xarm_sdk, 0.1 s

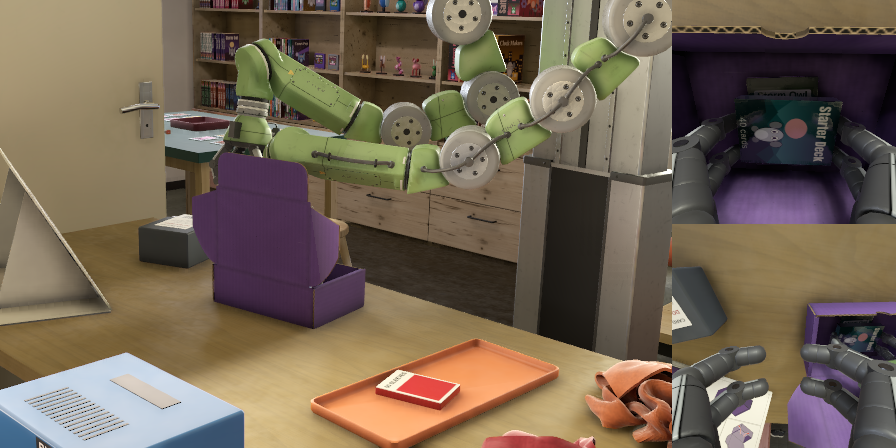R 428 -412 931, 20 6 -98, -30 95 0, 30, tips 18 -23 130, 18 23 130, -18 23 131, -18 -23 130. L 450 -232 787, 1 -4 -100, -28 96 -4, 91, tips 18 56 146, 18 -51 147, -18 -51 147, -18 56 146. Base. Camera 1305 1013 1283, -60 -77 -24, -79 61 2
right.set_servo_cartesian([428.2, -412.4, 931.4, 179.8, 12.0, -162.6])
right.set_gripper_position(203)
right.move_thumb(17.9, -23.4, 130.1)
right.move_index(18.4, 22.8, 130.2)
right.move_middle(-18.4, 23.4, 131.1)
right.move_ring(-18.4, -23.4, 130.3)
left.set_servo_cartesian([450.1, -232.4, 786.7, -177.7, 0.1, -163.6])
left.set_gripper_position(617)
left.move_thumb(18.3, 56.3, 146.5)
left.move_index(18.4, -51.2, 146.5)
left.move_middle(-18.4, -51.1, 146.6)
left.move_ring(-18.4, 56.4, 146.1)
base.move(0.0, 0.0, 0.0)

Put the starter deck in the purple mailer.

right.set_servo_cartesian([428.3, -412.6, 931.3, 179.9, 12.0, -162.6])
right.move_index(18.4, 22.7, 130.3)
right.move_middle(-18.4, 23.5, 131.0)
right.move_ring(-18.4, -24.0, 130.3)
left.set_servo_cartesian([449.6, -232.2, 784.4, -177.5, 0.1, -163.6])
left.set_gripper_position(627)
left.move_thumb(18.3, 57.3, 146.5)
left.move_index(18.4, -52.8, 146.6)
left.move_middle(-18.4, -52.7, 146.6)
left.move_ring(-18.4, 57.4, 146.2)
base.move(0.0, -0.2, 0.0)
